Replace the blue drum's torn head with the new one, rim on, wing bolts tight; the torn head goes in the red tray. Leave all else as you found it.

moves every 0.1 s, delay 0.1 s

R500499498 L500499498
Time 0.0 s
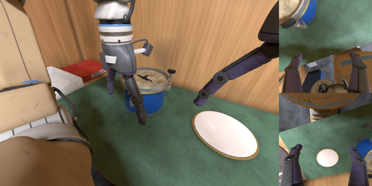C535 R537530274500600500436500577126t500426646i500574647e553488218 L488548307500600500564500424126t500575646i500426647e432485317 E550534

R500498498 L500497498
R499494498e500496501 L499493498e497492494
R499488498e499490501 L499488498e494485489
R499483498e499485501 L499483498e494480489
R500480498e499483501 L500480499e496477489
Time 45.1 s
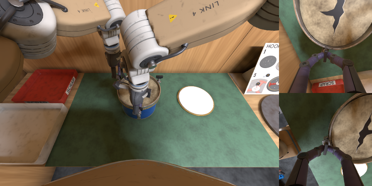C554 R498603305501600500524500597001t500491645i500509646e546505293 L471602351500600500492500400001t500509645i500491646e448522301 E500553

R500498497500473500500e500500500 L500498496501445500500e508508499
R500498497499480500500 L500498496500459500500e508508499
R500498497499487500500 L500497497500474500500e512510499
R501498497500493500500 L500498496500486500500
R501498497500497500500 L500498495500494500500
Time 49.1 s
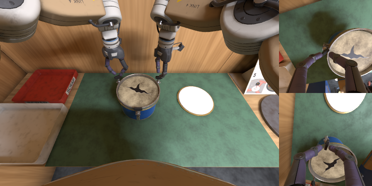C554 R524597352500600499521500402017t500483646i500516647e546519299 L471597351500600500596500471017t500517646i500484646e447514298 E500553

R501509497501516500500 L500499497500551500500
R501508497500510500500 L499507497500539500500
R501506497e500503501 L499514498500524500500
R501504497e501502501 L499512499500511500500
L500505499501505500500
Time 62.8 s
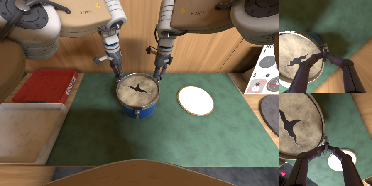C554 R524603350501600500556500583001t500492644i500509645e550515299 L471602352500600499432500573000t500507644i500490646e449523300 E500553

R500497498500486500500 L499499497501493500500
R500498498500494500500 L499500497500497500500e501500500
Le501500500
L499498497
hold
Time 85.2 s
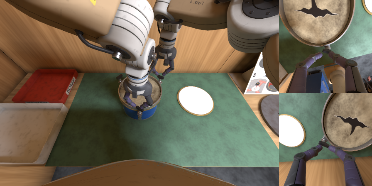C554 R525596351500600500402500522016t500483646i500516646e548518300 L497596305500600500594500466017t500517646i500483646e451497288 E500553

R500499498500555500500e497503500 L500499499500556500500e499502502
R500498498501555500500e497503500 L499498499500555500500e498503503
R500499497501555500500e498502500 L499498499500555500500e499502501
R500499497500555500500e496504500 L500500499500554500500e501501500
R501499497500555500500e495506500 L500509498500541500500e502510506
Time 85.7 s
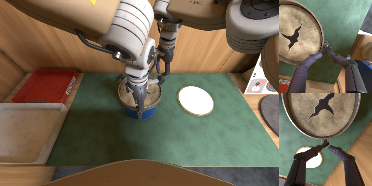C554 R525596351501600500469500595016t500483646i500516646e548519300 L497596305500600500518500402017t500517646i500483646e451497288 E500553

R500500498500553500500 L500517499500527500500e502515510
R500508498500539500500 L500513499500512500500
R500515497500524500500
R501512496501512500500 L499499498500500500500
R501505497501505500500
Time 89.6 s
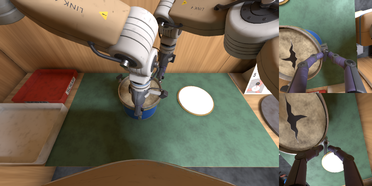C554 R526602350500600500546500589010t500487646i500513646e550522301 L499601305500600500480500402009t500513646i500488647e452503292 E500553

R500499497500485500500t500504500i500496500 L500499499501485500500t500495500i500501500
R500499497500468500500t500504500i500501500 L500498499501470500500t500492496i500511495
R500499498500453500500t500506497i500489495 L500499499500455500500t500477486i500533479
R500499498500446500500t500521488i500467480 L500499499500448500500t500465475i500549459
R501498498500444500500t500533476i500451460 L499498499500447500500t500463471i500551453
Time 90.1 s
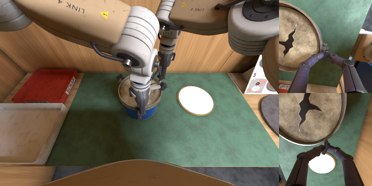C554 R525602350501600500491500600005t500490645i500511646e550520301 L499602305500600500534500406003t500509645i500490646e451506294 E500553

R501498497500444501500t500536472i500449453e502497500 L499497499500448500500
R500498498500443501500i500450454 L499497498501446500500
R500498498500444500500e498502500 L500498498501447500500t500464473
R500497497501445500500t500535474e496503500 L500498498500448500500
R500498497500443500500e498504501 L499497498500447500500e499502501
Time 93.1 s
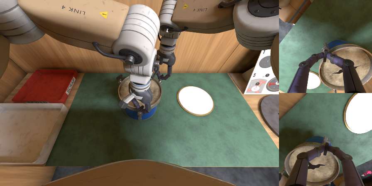C554 R525602350500600499580500440001t500492644i500509645e551518301 L499602305500600500423500564001t500508644i500491645e449512297 E500553

hold
Rt500527482i500458468 L499498499t500472481i500542468
R500498498t500510495i500483492 Lt500490495i500517492
Rt500499500i500501500 Lt500501500i500499500
R500498498500501500500t500497500i500503500 L500498499t500503500i500497500
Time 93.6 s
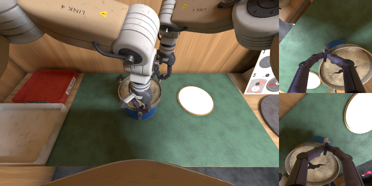C554 R525602351500600499580500440003t500491644i500510646e551518300 L499601305500600500423500564003t500510645i500490646e449512297 E500553

R500495498500505500500t500497500i500503500 L500494499500496500500t500504500i500496500
R500491498500509500500 L499491498500493500500
R500489497501512500500 L499489498500490500500t500501500
R500488497501515500500i500501500 L500489498500488500500t500501500i500498500
R501488498500516500500t500499500i500501500 L500489499500488500500t500502500i500498500e500492496
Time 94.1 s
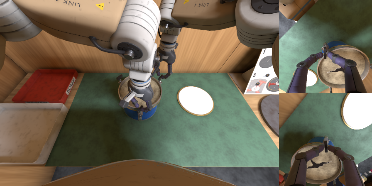C554 R525598350500600500571500429010t500488645i500514646e551516300 L499598305500600500416500555011t500514645i500486646e449511297 E500553

R500489498499518500500t500497501i500502500 L499489500500488500500t500503501e499487494
R500493498500528500500t500497501 L492493508500488500500e494492498
R500497497500539500500t500497501i500502500 L484497517500488500500
R500500497500544500500e496507501 L478499524500488500500i500499500
R500500496500543500500e499500500 L474500528500488500500
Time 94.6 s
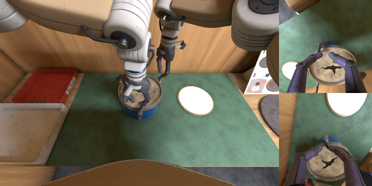C554 R525595351499600500524500403015t500484646i500516646e549517300 L495595310500600500406500534016t500516646i500484646e446507296 E500553

R501500488500533499500e511495501 L472500532500488500500
R501500479500522500500e520491502 L471500533501488500500
R501499473500517500500e526489501 L472500532501488500500
R501499470500516500500t500499500e525490500 L474499530501488500500
R501500472499516500500e519492499 L477499526501488500500
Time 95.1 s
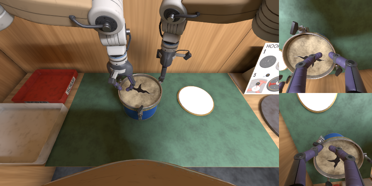C554 R525595342500600501474501403016t500484646i500516646e558513300 L480595327500600500401500512017t500517646i500484646e436509298 E500553

R500500477499518501500e513494499 L481500521500489500500
R500500485499528501500e506498500 L488499512500493500500
R500499494499539500500e500501500 L496499502501497501500
R501499498499545500500e497503501
R501499498500545500500e497502501
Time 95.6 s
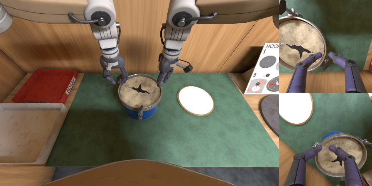C554 R526596335500600500429500430017t500483646i500516646e566510300 L473596335500600500400500499017t500517646i500483646e434510299 E500553

R500499498500546500500e497500500
R500498499500544500500
R500498499500533500500
R501499498500521500500 L500499499
R500499498500510500500e498501500
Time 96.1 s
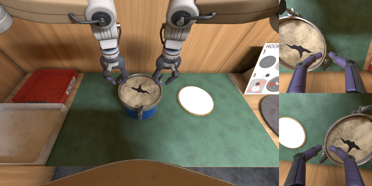C554 R526596335500600500400500494017t500483646i500516646e566511300 L473596335500600500400500499017t500517646i500483646e434510299 E500553

R500499498500504500500
hold
R500499499
hold
hold
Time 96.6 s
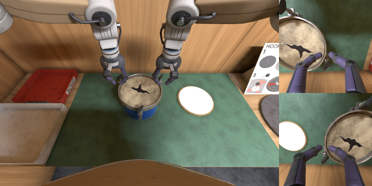C554 R526596335500600500400500500017t500483646i500516646e566511300 L473596335500600500400500499017t500517646i500483646e434510299 E500553

R500507499e497503501 L499507498
R500515499 L499515497
R501518499500499500500 L499519497
R501518500 L499518498500501499500
R500516499 L499515498
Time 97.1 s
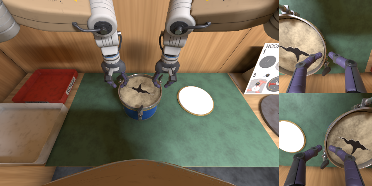C554 R526603335500600500400500499017t500483646i500516646e565513301 L473603335500600500400500499017t500517646i500483646e434514301 E500553

R500511499 L500511498
R500506498 L500506498
L500502498
hold
R500499499
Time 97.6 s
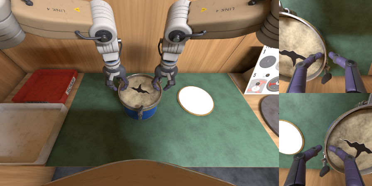C554 R526607335500600500400500499017t500483646i500516646e565517302 L473607335501600500400501500017t500517646i500483646e433517302 E500553

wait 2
Rt500504500i500496500 Lt500495500i500504500
hold
Rt500504500i500496500 Lt500495500i500504500
Rt500504500i500496500 Lt500495500i500504500
Rt500504500i500496500 Lt500495500i500504500
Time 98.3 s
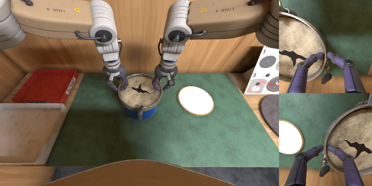C554 R526607335500600500400500499010t500487646i500513646e565517303 L473607335501600500400501500008t500512646i500487646e433517302 E500553

Rt500504500i500496500 Lt500495500i500504500
R501499498t500502500i500496500 Lt500501500i500504501
Rt500499500i500496500 Li500504500
Ri500498500 Lt500490496i500510495
Rt500516492i500479488 Lt500473485i500531479
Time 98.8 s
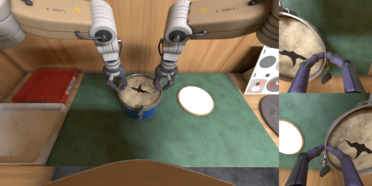C554 R526607335500600500400500499002t500490646i500508647e565517303 L473607335501600500400501500002t500510647i500492647e433517302 E500553

Rt500531481i500460470 Lt500462473i500545460
Rt500539471i500452453 Lt500462469i500549452
Rt500537471 Lt500462470i500549453
hold
Rt500536472
hold
R499497499
R499493499 L501494498
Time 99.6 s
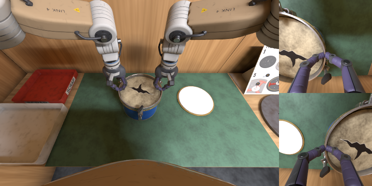C554 R526607335500600500400500499000t500493645i500506645e566517302 L473607335501600500400501500000t500505645i500493646e433517302 E500553

R499489498 L501489498
R499488498 L501487498
R499489498 L501489499
R499492499 L500492499
R499495499
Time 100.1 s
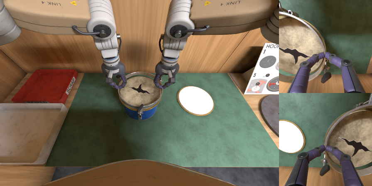C554 R526603335500600500400500499000t500493645i500505645e566515302 L473603335501600500400501499000t500505645i500493646e433515301 E500553

L501496498
L501497498
hold
hold
R499489498 L500489498
R499481498 L500481498
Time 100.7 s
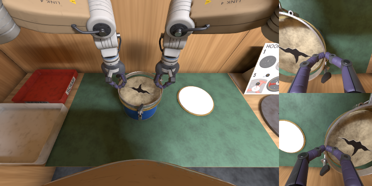C554 R526603335500600500400500499000t500493645i500505645e566515302 L473603335500600500400500499000t500505645i500493646e433515301 E500553

R499479498 L501479498
R499482498 L501483498
R500488499 L501488499
R500494499 L501493499
hold
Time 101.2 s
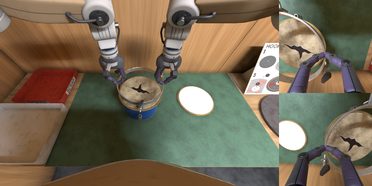C554 R526595335500600500400500499000t500493645i500506645e566510300 L472595335501600500400501500000t500505645i500493646e433511300 E500553

R499497498
hold
hold
B500501500
B500507500
B499519500
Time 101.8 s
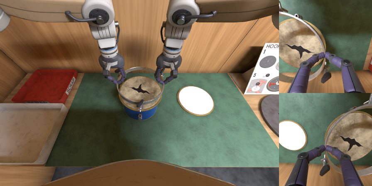C554 R526595335500600500400500499000t500493645i500505645e565510300 L472595335500600500400500500000t500505645i500493646e433510299 E500553

R497498498500500500500 B498533500
R494497498 B497545501
Lt500463472i500549452 B497554501
B496560500
B496561500
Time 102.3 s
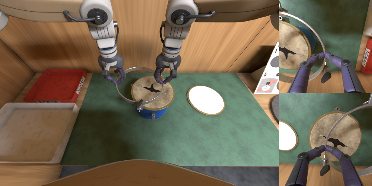C554 R525595335500600500400500499000t500493645i500506645e564510300 L472595335501600500400501500000t500505645i500493646e431510299 E500553

B496561501
B497555501
B497548501
B498537501
B499523500
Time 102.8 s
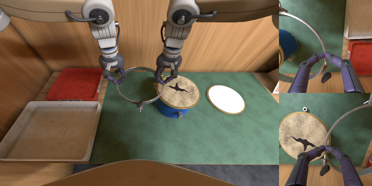C554 R526595335500600500400500499000t500493645i500506645e567510300 L473595335501600500400501500000t500506645i500493646e434510299 E500553

B499510500
hold
hold
hold
hold
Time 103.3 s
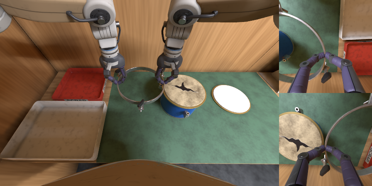C554 R526595335500600500400500499000t500493645i500506645e566510300 L473595335500600500400500500000t500506645i500493646e433510299 E500553

hold
hold
hold
R498501487 L497501489500501500500e494497499
R494503475500502500500e506498499 L494503478500502500500e486494498
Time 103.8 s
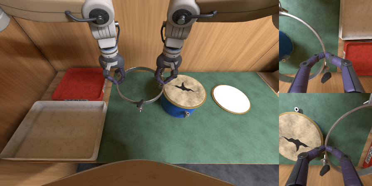C554 R526595335500600500400500499000t500493645i500506645e566510300 L473595335501600500400501500000t500506645i500493646e433510299 E500553

R490505463500503500500e506496498 L490505468500502500500e479496498
R489506455500503500500e505498499 L489506461500503500500e476499499
R489509454500503500500e502504502 L488509460500503500500e478503500
R489512456499503500500e498508504 L489512462499503500500e482506501
R491517465499503500500e495512505 L491517470e489510503
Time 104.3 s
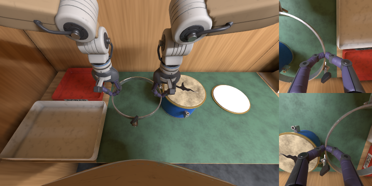C554 R522599317500600501400500503000t500493645i500506645e569509300 L468599319501600501400501504000t500505645i500493646e421509299 E500553

R494523475499502500500e494516506 L494522479499502500500
R497529485e494521507 L497528487
R499532493e493523507 L499532493
R500536496e494526507 L500536496e504531510
R500536498 L500536498
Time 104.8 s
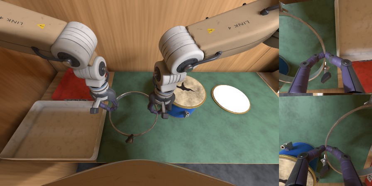C554 R519614305500600500400500506000t500493645i500506645e566518303 L465613309501600499400501507000t500505645i500493646e419517301 E500553

R501536498 L500536498
R501533499 L500533498
R501523501501499500500 L500523497501498500500t500464472i500549451
R500513502500497500500 L500513496501496500500
R500507504500494500500 L500507493500494500500
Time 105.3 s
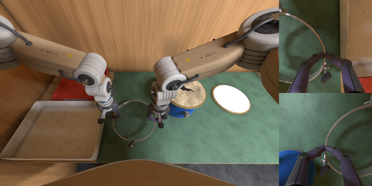C554 R519632305500600500400500505000t500493644i500506645e563532305 L465632308501600499400501506000t500505645i500493646e421532304 E500553

R501504506500492500500 L501504491500493500500
R500503506501492501500 L501503491500492500500
R500502505501494501500 L501502493500493500500
R500501503500496500500 L501501495500496500500
L500499497500498500500
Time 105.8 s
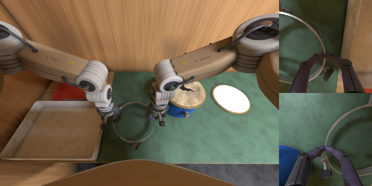C554 R519636309499600500400499493000t500493644i500506645e563534305 L465635305501600499400501493000t500505645i500493645e421536305 E500553

R500499500
L500499498
hold
hold
Rt500520488i500471481 Lt500480489i500531480
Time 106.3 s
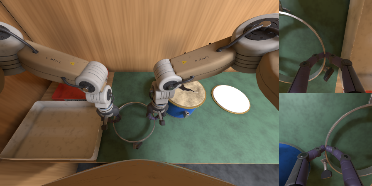C554 R518636309500600499400500491000t500493644i500506645e562534306 L465636304501600499400501491000t500505645i500493645e421536305 E500553

R500497499t500499500i500499500 L500497499t500501500i500501500
R500486499t500498500i500502500 L500486499t500502500i500498500
R501474499500498500500t500497500i500503500 L500473499501501500500t500503500i500497500
R501467499500491500500t500490500i500511500 L500466499501508500500t500510500i500491500e497473497
R500466498500485500500t500478501i500523501 L501466499500515501500t500522501i500478501e500471496
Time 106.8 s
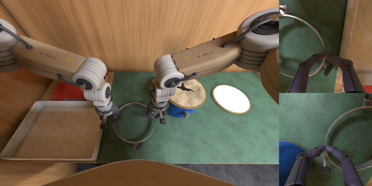C554 R518630309499600500400499490000t500491645i500508645e564530305 L465630304501600500400501492000t500508645i500491646e420532304 E500553

R501467499500482499500t500468501i500533501 L501467499499519501500t500531501i500469501
R501467499500481499500t500468501i500534501 L500467499499520500500t500533500i500466500
R500466499499480500500t500479500i500524500 L500467499500519500500t500523499
R500467498499480500500 L500467499500519500500
R500467499500481500500 L500467499500519501500
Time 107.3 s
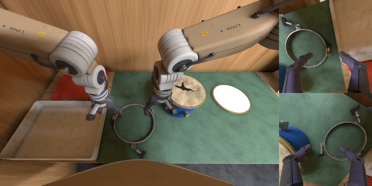C554 R519613309500600500409500459080t500451646i500547647e566516302 L465612304501600500403501524079t500549646i500453647e418517301 E500553

R501469499500479500500 L500469499500522501500
R500479499500465500500 L501479499499535500500e500483493
R501492500500456500500 L501491500499544500500e502489496
R504490507501468502500 L502490508502534498500
R507481514503484505500 L504481518504520495500
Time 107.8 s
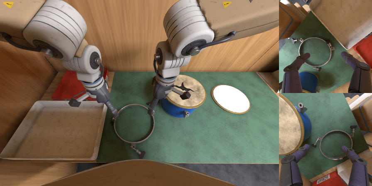C554 R519601310500600500444500417087t500448646i500552647e567507299 L465600305500600499431501572088t500552646i500449646e417508298 E500553

R511471521504493508500 L506471527505513492500
R513465526505494510500 L507465533505513491500
R514463528505494510500e532487487 L508464535506513490500
R514465526504494510500e527490487 L507465534506513490500
R510472521504496508500 L505472526505511493500
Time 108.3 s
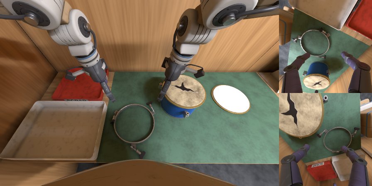C554 R523586322485599506463500407087t500448646i500552647e581500294 L468586320515599506456501590088t500553646i500449646e410502293 E500553

R507481514503497505500 L503481517503507495500
R503489507 L502490509502504497500
R501495502500499501500 L501495503
hold
hold
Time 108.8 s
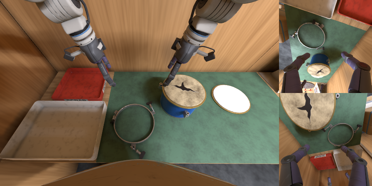C554 R526577329476597508468500405087t500448646i500552647e588498290 L470577329524597508468500595088t500553646i500449646e409500291 E500553

hold
B500497500
B500488500
B500474500
L504498499 B500461501
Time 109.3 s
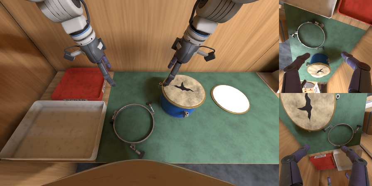C554 R527577329476597508468500405087t500448646i500552647e589498291 L471577329525597508468500595088t500553646i500449646e410500291 E500553

B500451501
B500444500
B500438500
B500437500
B500441500
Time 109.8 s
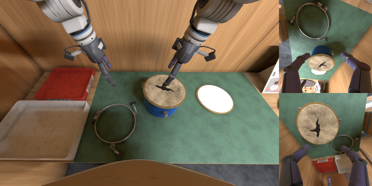C554 R527577329476597508468500405087t500448646i500552647e589498291 L471577329524597508468500595088t500553646i500449646e409500291 E500553

B500445500
B500454500
B500467500
B500479500
hold
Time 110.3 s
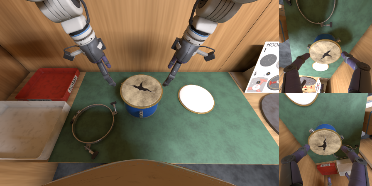C554 R526577329475597508468500405087t500448646i500552647e586498291 L470577329524597508468500595088t500553646i500449646e407500291 E500553

hold
hold
hold
hold
hold
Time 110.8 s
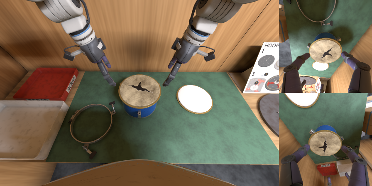C554 R527577329476597508468500405087t500448646i500552647e589498291 L470577329524597508468500595088t500553646i500449646e409500291 E500553

hold
hold
R500500499 L500500499
R500505499e501515506 L500505499e500515506
R500513499e503530510 L500513498e499529509
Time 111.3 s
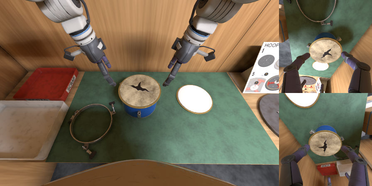C554 R527577329476597508468500405087t500448646i500552647e588498291 L470577329524597508468500595088t500553646i500449646e409500291 E500553

R500521499e503538511 L500522498e499537510
R500525499e502539511 L500525499e500538510
R500523498e501535509 L500522498e500534508
R500521498e500532507 L500521498e501531506
R500519498e499530506 L500520498e501530506
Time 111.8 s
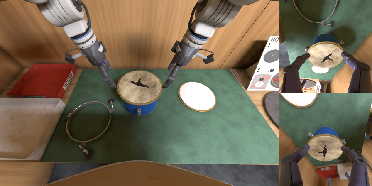C554 R527579328475597508468500405087t500448646i500552647e590506295 L470579328524597508468500595088t500553646i500449646e407508295 E500553

R500518498e499529506 L500519498e502529506
R500518499e499530506 L500518499e502529506
R500517499e499530506 L500517499e502529505
R500513499e498529505 L500513499e503527505
R500506498e497520505 Le503516503
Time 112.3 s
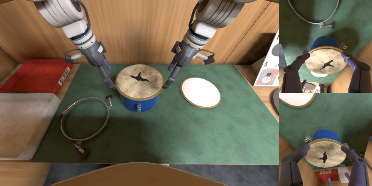C554 R527578327475597508468500405087t500448646i500552647e591511297 L470578327524597508468500595088t500553646i500449646e407513296 E500553

R500500498e497508503
Re498502502
hold
hold
R500508498e500502500 L501508498e500502501
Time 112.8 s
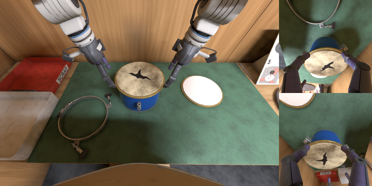C554 R527577327476597508468500405087t500448646i500552647e590513297 L470577327524597509468500595088t500553646i500449646e407513297 E500553

R500515498e502502500 L502516497e499502500
R500518498e502502500 L502519498e499502500
R499518498e501502501 L501518498e498502500
R499515498e500503501 L501515499e501503502
R499512499e500502501 L501512499e501504502
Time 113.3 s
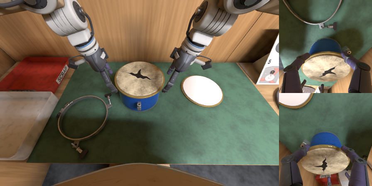C554 R526584327476597508468500405087t500448646i500552647e591513297 L471584326524597508468500595088t500553646i500449646e407514297 E500553

R500507499e499500500 L501507499e501501501
R500502499e499498500 L500502499e500498499
Le501499500
hold
hold
